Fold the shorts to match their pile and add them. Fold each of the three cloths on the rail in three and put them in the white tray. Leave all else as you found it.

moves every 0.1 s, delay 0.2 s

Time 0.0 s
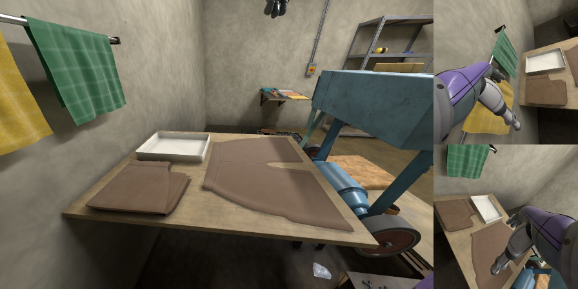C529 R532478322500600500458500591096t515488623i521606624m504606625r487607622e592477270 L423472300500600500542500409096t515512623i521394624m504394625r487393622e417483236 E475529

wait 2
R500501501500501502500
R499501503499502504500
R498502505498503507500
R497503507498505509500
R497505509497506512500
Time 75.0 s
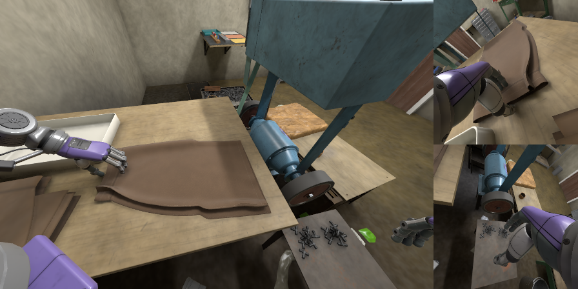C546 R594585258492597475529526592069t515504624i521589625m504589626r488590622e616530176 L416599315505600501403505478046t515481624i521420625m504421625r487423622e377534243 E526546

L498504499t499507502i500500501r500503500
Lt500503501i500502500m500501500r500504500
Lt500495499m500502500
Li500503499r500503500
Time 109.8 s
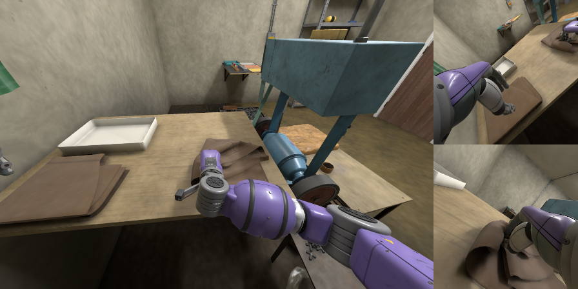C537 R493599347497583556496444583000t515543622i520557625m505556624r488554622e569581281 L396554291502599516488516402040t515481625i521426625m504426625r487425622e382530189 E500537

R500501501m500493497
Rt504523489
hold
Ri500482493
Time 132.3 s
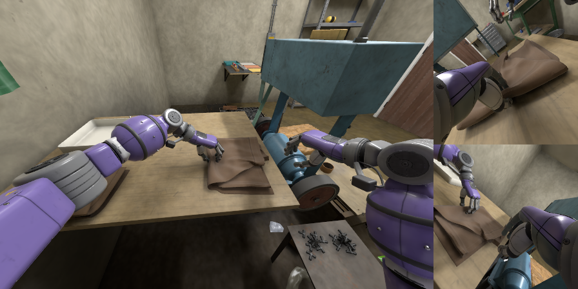C537 R559574332481591538459458581024t515527624i521566625m504566625r487567622e585598248 L496602358518598502402518492021t515467623i521432624m504431625r487433622e432555293 E500537

Lt500504501m500500501r500501500
Lt500496500i500501500m500501500r500504500
Lt501487498i500506499m500504500
L499504500t502480494i500510498m500506499
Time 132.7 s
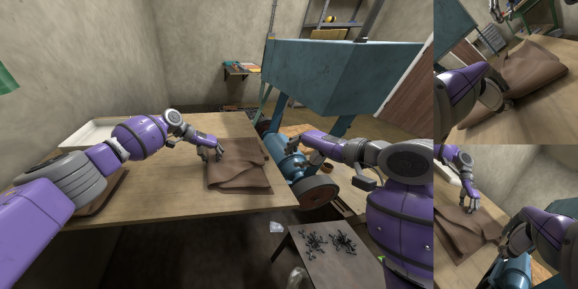C537 R559574332481591538459458581024t515527624i521566625m504566625r487567622e585598248 L496602358518598502402518492025t516471623i521432625m504430625r487431622e432555293 E500537

L499504500t502476491i500514496m500508498
L498505500t502480492i500515496m500509498r500503500
Lt502483492m501509497
Lt502484492i499516495m501509497r500503499
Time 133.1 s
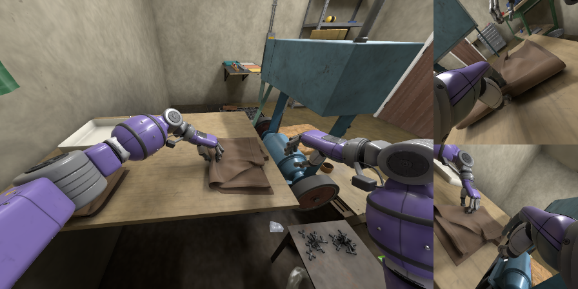C537 R559574332481591538459458581024t515527624i521566625m504566625r487567622e585598248 L496602358518598502402518492010t516458620i521434625m504432625r487434622e432555293 E500537

Lt502483492m500509497r500504499
hold
Li500517495
L498505500m501509497
Lt502483492
Lr500503500
Lt501482492
Lr500503499
Li499517494m500509497
Lr500504499
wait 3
L498502500
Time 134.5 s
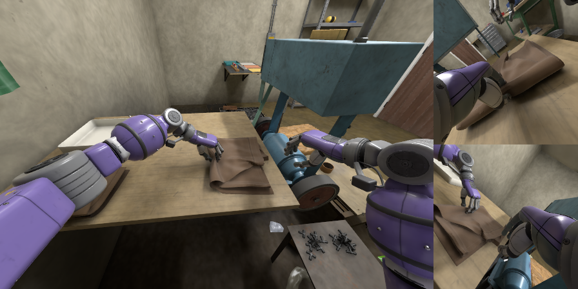C537 R559574332481591538459458581024t515527624i521566625m504566625r487567622e585598248 L497602358518598502402518492007t517457621i521435625m504435625r487437622e432555293 E500537

L498498500
L500493500t502482491m500509497
L501488500i499517494
L502484500500500501500
L503483500
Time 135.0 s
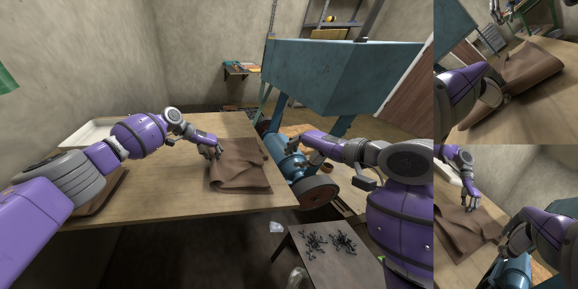C537 R559574332481591538459458581024t515527624i521566625m504566625r487567622e585598248 L496600358518598501402518492005t517456621i521436625m504436624r487438622e432554293 E500537

L505482500
L505482500
L505482501
L505484501m501508497
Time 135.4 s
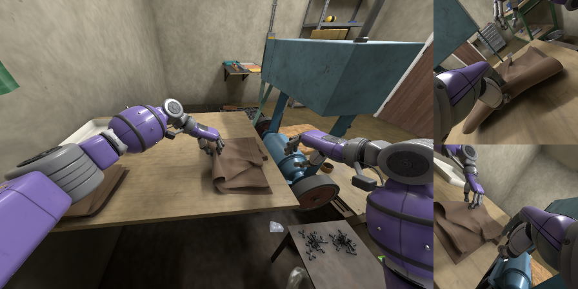C537 R559574332481591538459458581024t515527624i521566625m504566625r487567622e585598248 L498593358517599501402517492004t516456620i520436625m503437625r487439622e432551294 E500537

L505488500
L504491500
L502494500
hold
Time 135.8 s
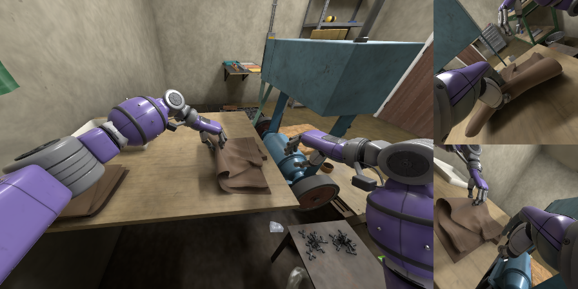C537 R559574332481591538459458581024t515527624i521566625m504566625r487567622e585598248 L500587358517599501402517492004t516456620i520436625m504437625r487439622e433548295 E500537

hold
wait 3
L501496500
L502491501
L504485501
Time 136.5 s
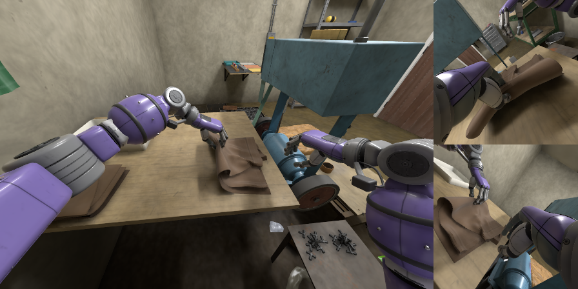C537 R559574332481591538459458581024t515527624i521566625m504566625r487567622e585598248 L500585358517599501402517492004t516456620i520436625m504437625r487439622e433547295 E500537

L504482500e502488503
L504479500e503486504
L504478500e503487503
L504478500e504488503
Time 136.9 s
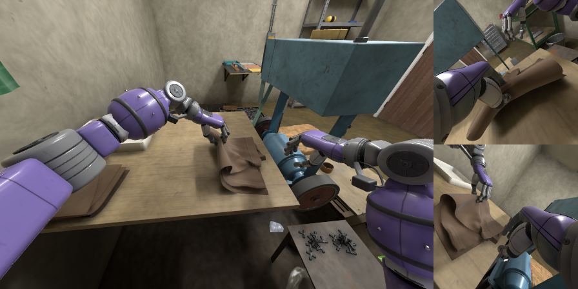C537 R559574332481591538459458581024t515527624i521566625m504566625r487567622e585598248 L502580358517599501402517492004t517456620i520436625m504437625r487439622e434544296 E500537

L503477501e504488502
L501477500e503487503
L501478500
L500477500t502482491
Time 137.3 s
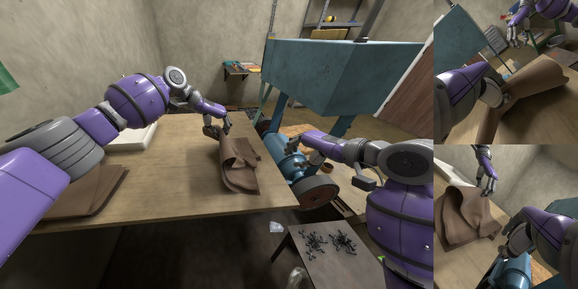C537 R559575332481591538459458581024t515527624i521566625m504566625r487567622e585598248 L503571359517599501402517492004t517456620i520436625m504437625r487439622e435539297 E500537

L500477500499499500500
L500477500i500517494
L500477501500499500500
L500478501500498500500
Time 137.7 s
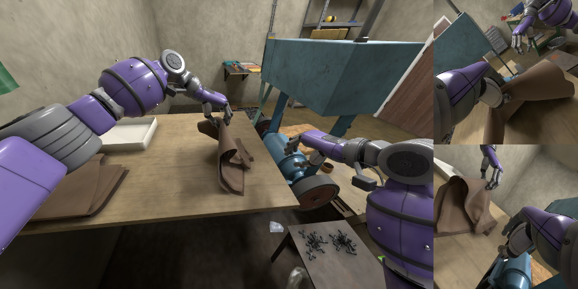C537 R559574331481591538459458581024t515527624i521566625m504566625r487567622e585598248 L503561359517599501402517491004t517456620i520436625m504437625r487439622e436534297 E500537

L500479501
L500483501
L500488501
L500493500
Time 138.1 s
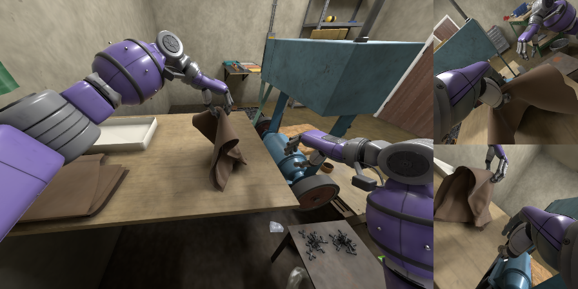C537 R559574332481591538459458581024t515527624i521566625m504566625r487567622e585598248 L503552359517599501402517489004t517456620i520436625m504437625r487439622e438529297 E500537

hold
hold
hold
hold
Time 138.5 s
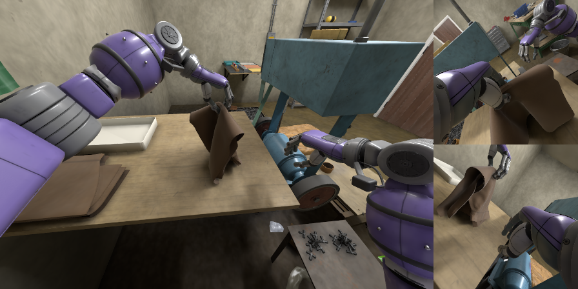C537 R559574331481591538459458581024t515527624i521566625m504566625r487567622e585598248 L504549359517599501402517489004t517456620i520436625m504437625r487439622e439527298 E500537

hold
hold
hold
hold
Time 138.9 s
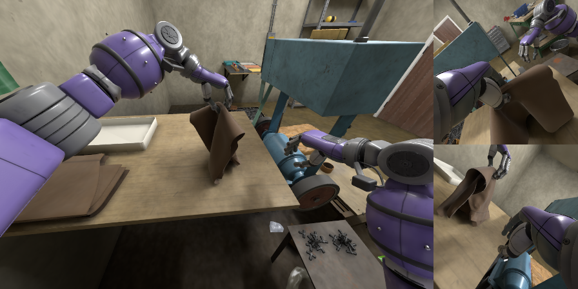C537 R559574331481591538459458581024t515527624i521566625m504566625r487567622e585598248 L504549359517599501402517489004t517456620i520436625m504437625r487439622e439527298 E500537

hold
hold
hold
hold
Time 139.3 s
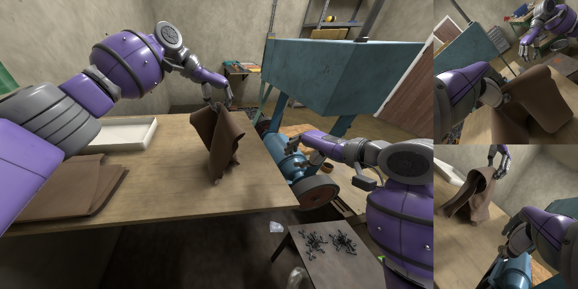C537 R559574331481591538459458581024t515527624i521566625m504566625r487567622e585598248 L504549359517599501402517489004t517456620i520436625m504437625r487439622e439527298 E500537

hold
hold
hold
hold
hold
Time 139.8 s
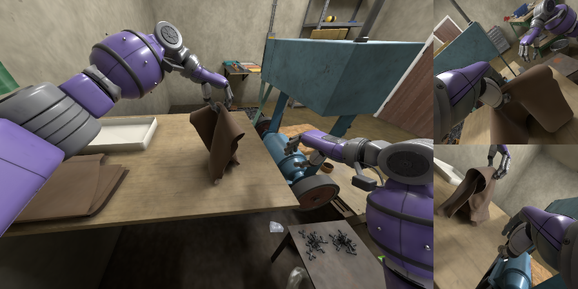C537 R559574331481591538459458581024t515527624i521566625m504566625r487567622e585598248 L503549359517599501402517489004t517456620i520436625m504437625r487439622e439527298 E500537

hold
hold
hold
hold
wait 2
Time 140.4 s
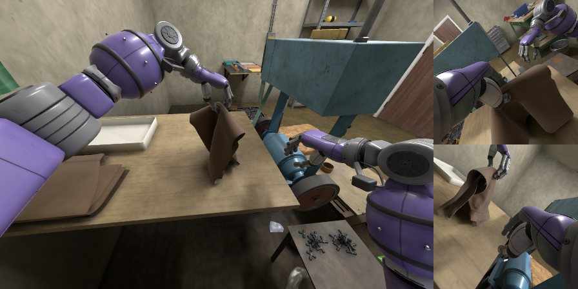C537 R559574331481591538459458581024t515527624i521566625m504566625r487567622e585598248 L503549359517599501402517489004t517456620i520436625m504437625r487439622e439527298 E500537

hold
L499498500500499500500
L496493499501498500500
L492486499501496499500
L487478498500494499500e484490494
